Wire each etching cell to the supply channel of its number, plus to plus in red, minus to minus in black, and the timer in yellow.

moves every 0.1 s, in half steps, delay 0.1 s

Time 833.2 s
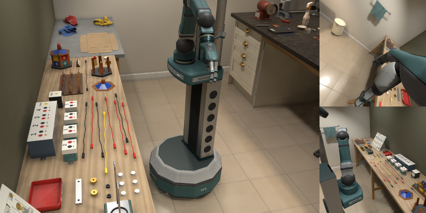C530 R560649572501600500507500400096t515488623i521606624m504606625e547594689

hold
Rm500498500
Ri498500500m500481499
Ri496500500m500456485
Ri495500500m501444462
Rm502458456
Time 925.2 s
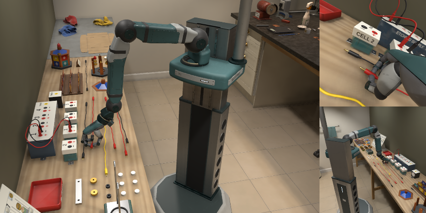C530 R422739558501597477400499495000t519536605i519555607m507544565e468602582

R500438497514478511500t500512493i502488492
R499438494518474513500t500509496i502491495m500501498
R498440493519472515500t500509495m500502499
R498444493519472515500
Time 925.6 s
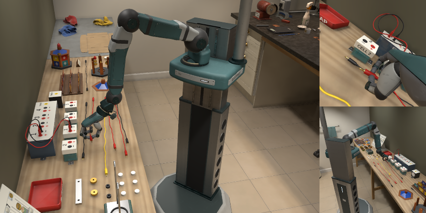C530 R421726558494599488403492477000t518535606i521555608m507545562e472591582

R498450493519472515500
R496458492519472515500
R496466492521472516500
R496472492521472516500
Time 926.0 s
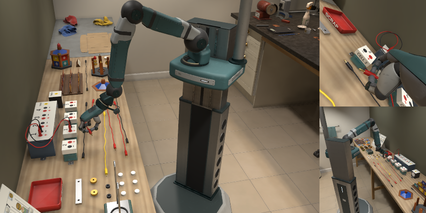C530 R420716557484599500411486456000t518535606i521555608m507545562e476584582

R496478492521474516500
R494482491520474517500
R494488491520474517500
R494490491521474516500
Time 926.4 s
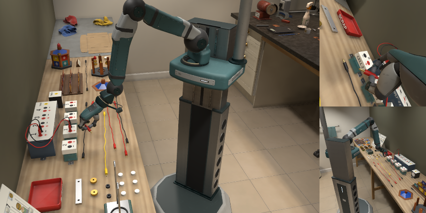C530 R419712555471595511424484437000t518535606i521555608m507545562e477582581

R493492492521474516500t502510495i500491494m500500501
R493494492522476517500
R495494494521476519500
R494494491521476519500
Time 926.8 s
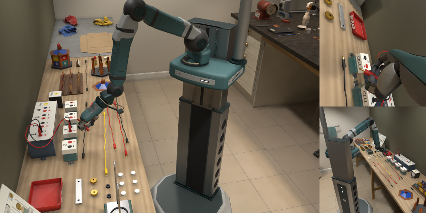C530 R417710554457588519439486422000t518535606i520555608m507545562e478582579

R494496491522476517500
R493496492524476518500
R495494494523476520500
R496494492523478520500
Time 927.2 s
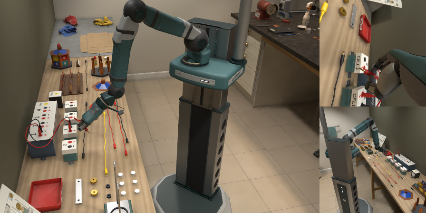C530 R415709553442578524455493411000t518535606i520555608m507545563e478583578

R494494491523478520500
R493494492523478520500
R493496492523478520500
R493496492523480520500
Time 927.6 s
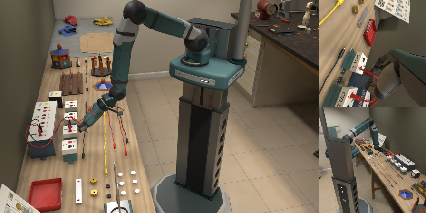C530 R413707551427564525470503405000t518535606i520555608m507545563e478584576

R492498491524480521500
R487498490524480521500
R476504485524482518500
R460512477521484519500
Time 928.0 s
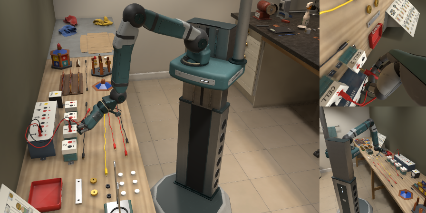C530 R409707549415548523483517403000t518535606i520555608m507545563e477588574

R446520472515488514500
R440526470t503511494i501490494
R451522475t503514493i501488492
R477510487500500500500t503516491i501485490
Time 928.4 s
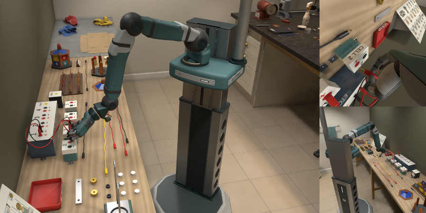C530 R398711543412541522486523404000t519535606i523555608m507545563e474597573

R495502496t503518489i500483488
Rt502514492i501487491m500500499
Rt501510495i502491495
Rt500509495
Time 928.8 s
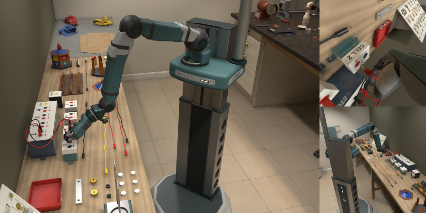C530 R397711542412541522486523404000t521535606i519555607m507545562e474597573

hold
Ri500490493m500500501
hold
hold
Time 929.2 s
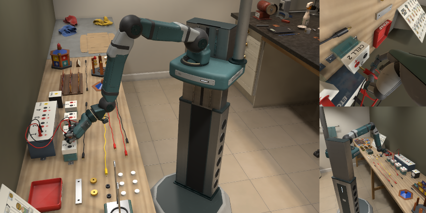C530 R397711542412541522486522404000t520535606i526554607m507545562e474597573

hold
hold
Rt503510495i495490494
hold
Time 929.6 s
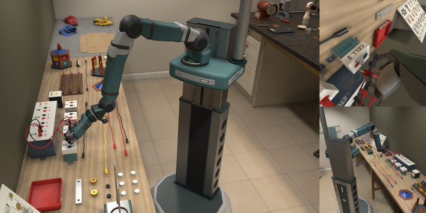C530 R397711542412541522486522404000t519535606i524555607m507545563e474597573

R500500500495502504500
R500502500483506510500i502492495
R499504502474508515500
R499506502471508518500
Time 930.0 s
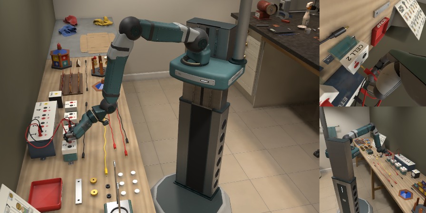C530 R397712542410538521482511402000t521535606i520555608m507545563e473601572

R499506502470506520500
R499506502468506519500t500511494i500490493
R498506503472504517500
R494506501480504513500
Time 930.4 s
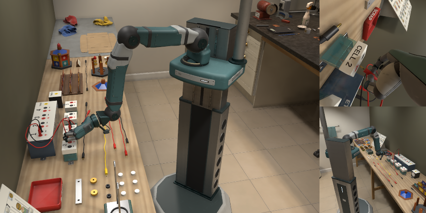C530 R396712543406531518478487403000t521535606i519555607m507545563e471611572

R494506498487502508500t501510495i502492495
R492504497
R492504497499500502500
R491506498i500490494
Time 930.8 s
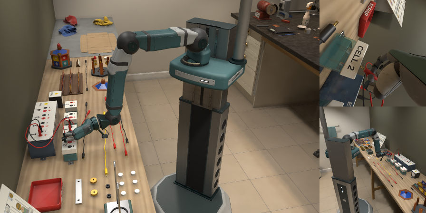C530 R395713542406528517477480405000t521535606i521556608m507545563e470615572

R492508497t501511495i500489493
R494510498500500500500t501513493i501487491
R497510498t501516492i503486491
R500510500503500500500t501518489i504484489
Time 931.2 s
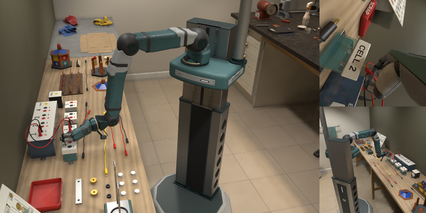C530 R393714542405528517477480405000t521535606i519555607m507545563e470616572

R506508502507498498500t501520488i504482488
R512504504512498494500t501521486i505480486
R514500505516498495500
R514498505516498495500
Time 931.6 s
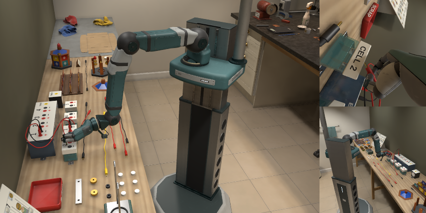C530 R395714542406529518478487403000t523536606i519555607m507545563e470613572

R516498505516496495500
R518500506518496493500
R514500505516496495500
hold
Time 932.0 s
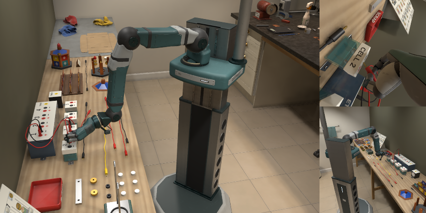C530 R398714543407530519480499402000t523537606i519556608m507545563e471608572

hold
R502502501
hold
Rt498520486i505480484
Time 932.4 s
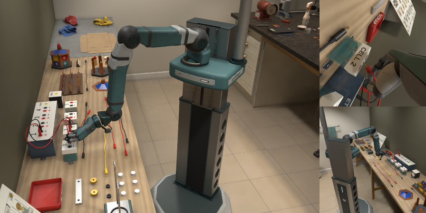C530 R398714543407531519480500402000t523537606i519556608m507545563e471608572

hold
R502494501
R500486500
R498482499510496507500t498519487i505480485
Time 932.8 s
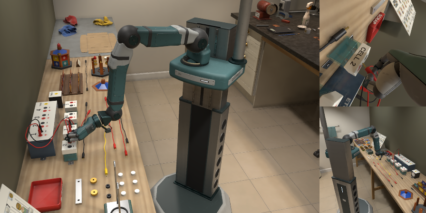C530 R399712543407531519480500402000t522537606i519556608m507545563e471607572

R498490496520494513500t498516490i504483488m500500499
R496496495526492515500t498512493i503487491m500500498
R495498494525492517500t497508495i502490494
R496498495525492517500m500500499
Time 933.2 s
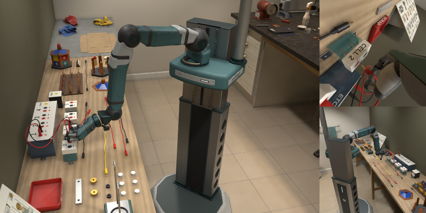C530 R398710542403518518485514402000t520536606i519556608m507545561e472607571

R498500496525492517500m500500501
R497500498519494512500
R498500499
hold
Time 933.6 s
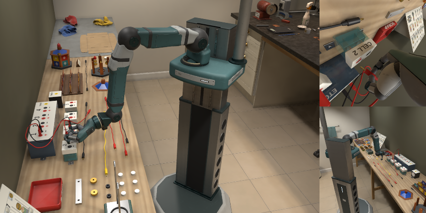C530 R397710542401507515487526404000t518535606i519556608m507545562e472609571

hold
hold
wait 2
R499504502498502486500
R499506502495506471500
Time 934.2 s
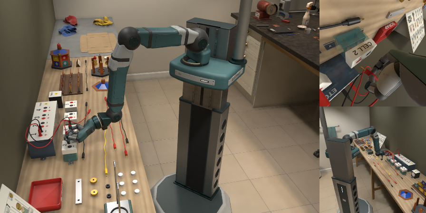C530 R397710542402509516487526404000t518535606i519556608m507546562e472608571

R500506503494508465500t500510495i502489493
R500508503494508465500t500509496i502490493
R497508500494508468500t500511494i501488491m500500501
R496506499497508475500t501514492i499486490
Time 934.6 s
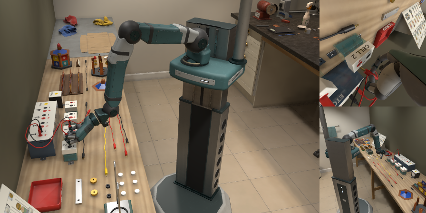C530 R397713542408532520488525404000t518535606i522555608m507546562e473601572

R494506498498504486500t502514493
R494506495499502494500t502509495i500490493m500500499
R492506494t502509496
R492504494t501509496
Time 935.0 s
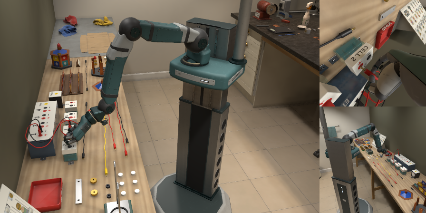C530 R396715542412541522487524404000t518535605i520556608m507546562e473600572

R492504497
R494506498
R495508496
R498508499499500502500
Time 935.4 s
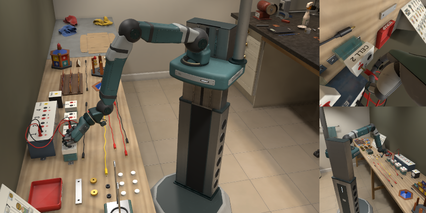C530 R394716541412541522487524404000t518535605i520556608m507545562e472602572

R504504501492502507500
R511500506484504511500t502510495i501489492m500500501
R517498508482504514500t503513494i502487491
R516498509481504515500t503515492i502485489
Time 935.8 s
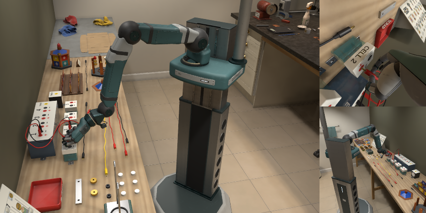C530 R395715542410538521484516403000t517535605i519556608m507545562e472604572

R516500509479504514500t504517491i504483488
R516502509479504514500t504519489i505481486
R512504507487502510500t504521487i505480484
hold
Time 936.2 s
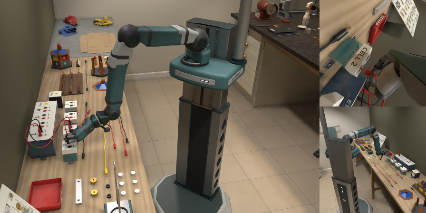C530 R398715543407532519480501402000t518535606i519555608m507545563e471609572

hold
Rt504522486
hold
R503506500
R503510500
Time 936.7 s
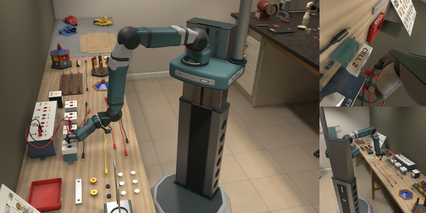C530 R398715543407530519480500402000t518536606i519555608m507545563e471609572

R504514501
R504516501
R504516501
R506520502
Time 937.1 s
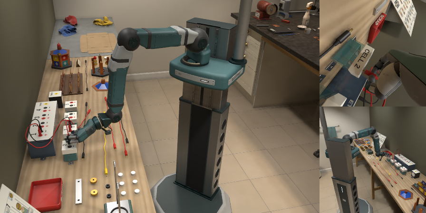C530 R399716543407530519480500402000t518536606i519556608m507545563e471611572

R505522504
R506526505
R503524502
R504524501t504521485
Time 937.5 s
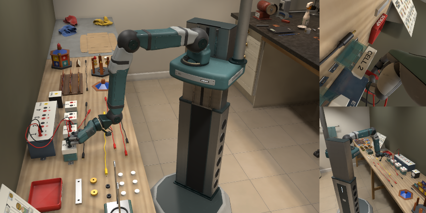C530 R399718544406530519480499402000t517536606i519556608m507545563e470613571

R506524502
R508526503
R508526506
R507526508502500497500
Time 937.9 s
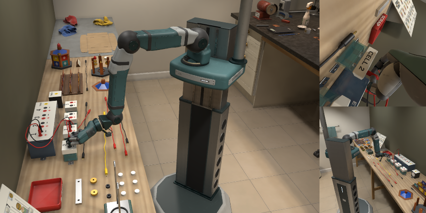C530 R399719544406530519480499402000t514537605i518556608m507545563e470614571

R502526507
R500524503t505516491i504483488
R500512500t502506498i501493497
R500500497t501499500i500501500
